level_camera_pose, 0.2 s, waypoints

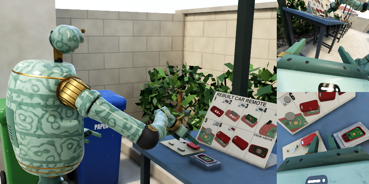R 274 522 1406, 75 63 19, 23 1 -97, 29. L -262 642 1756, 87 7 -50, -50 1 -87, 110. Base. Camera 1476, 0 20 98, 100 -1 0
R568630601575563519523501403029 L435661689587507450450501413110 B500500500

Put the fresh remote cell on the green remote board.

R564630621578563496494500400029
